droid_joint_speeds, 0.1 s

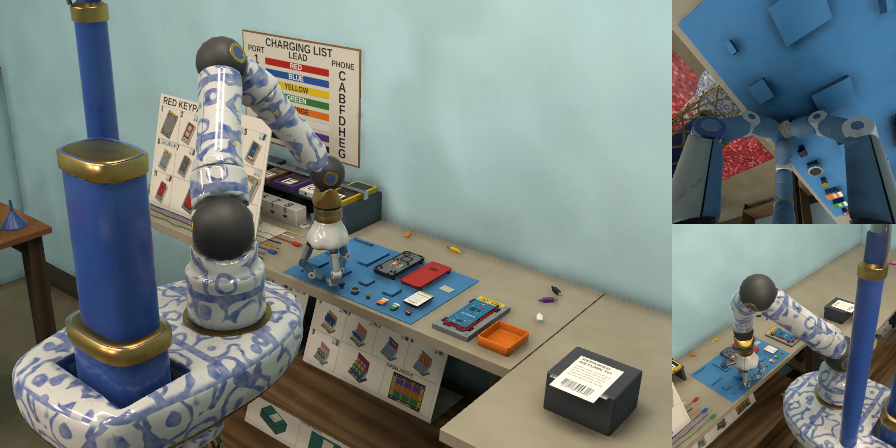R joints -53 41 -49 127 55 36 23, 420 73 7, 0 -1 -100, 50 -86 1, 14, tips 0 -15 133, 13 8 133, -13 7 133. Torso joints 511. Base. Camera -786 -1014 838, 69 61 -39, 66 -75 0

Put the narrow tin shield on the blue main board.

[-0.07, -0.10, -0.15, 0.00, -0.16, 0.10, 0.09, 1.00, 0.000, 0.000, 0.000, 0.000, 0.000, 0.000, 0.000, 0.000, 0.000, 0.000, 0.000, 0.000, 0.00]
